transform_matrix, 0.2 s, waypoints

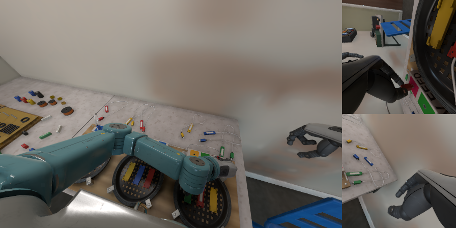R 437 -331 170, 0 0 -100, 91 42 0, 14, tips 15 27 125, 15 67 125, 7 43 74. L 382 -117 57, 70 0 -72, 0 100 0, 1, tips 15 -36 124, 16 -58 126, 7 -45 63. Base. Head 16 48. Camera 161 22 524, 64 18 -74, 27 -96 0
right matrix: -0.424 0.906 -0.003 0.437 0.906 0.424 0.002 -0.331 0.003 -0.001 -1.000 0.170; gripper: 0.014; thumb: 0.015 0.027 0.125; index: 0.015 0.067 0.125; middle: 0.007 0.043 0.074
left matrix: -0.715 0.005 0.699 0.382 0.002 1.000 -0.005 -0.117 -0.699 -0.002 -0.715 0.057; gripper: 0.001; thumb: 0.015 -0.036 0.124; index: 0.016 -0.058 0.126; middle: 0.007 -0.045 0.063
base: 0.000 0.000 0.000
head: 0.278 0.836

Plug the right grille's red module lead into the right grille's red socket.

right matrix: -0.424 0.906 -0.003 0.438 0.906 0.424 0.003 -0.331 0.003 -0.002 -1.000 0.170; thumb: 0.016 0.027 0.125
left matrix: -0.718 0.003 0.696 0.382 0.003 1.000 -0.001 -0.116 -0.696 0.002 -0.718 0.054; gripper: 0.000; thumb: 0.019 -0.052 0.119; index: 0.019 -0.041 0.120; middle: 0.007 -0.044 0.063
head: 0.275 0.837
